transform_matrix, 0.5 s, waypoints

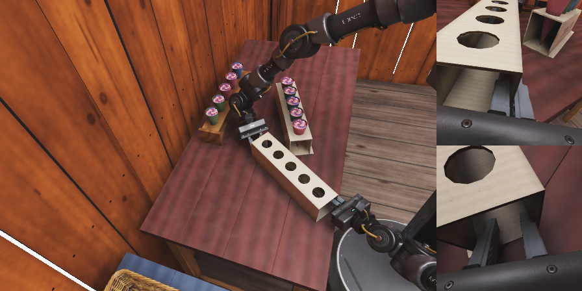R 477 -383 18, -11 77 -63, 99 15 1, 27. L 342 -137 48, 33 -92 -20, -94 -33 -1, 2. Base. Camera 684 295 899, -5 -66 -75, -97 22 -12
right matrix: -0.098 0.989 -0.111 0.477 0.623 0.148 0.768 -0.383 0.776 0.006 -0.631 0.018; gripper: 0.027
left matrix: 0.057 -0.943 0.329 0.342 -0.195 -0.334 -0.922 -0.137 0.979 -0.012 -0.203 0.048; gripper: 0.002
base: 0.000 0.000 0.000

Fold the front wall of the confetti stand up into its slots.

right matrix: -0.088 0.990 -0.108 0.477 0.638 0.140 0.757 -0.383 0.765 -0.003 -0.644 0.010; gripper: 0.021
left matrix: 0.049 -0.943 0.330 0.345 -0.199 -0.333 -0.922 -0.139 0.979 -0.020 -0.204 0.053; gripper: 0.000
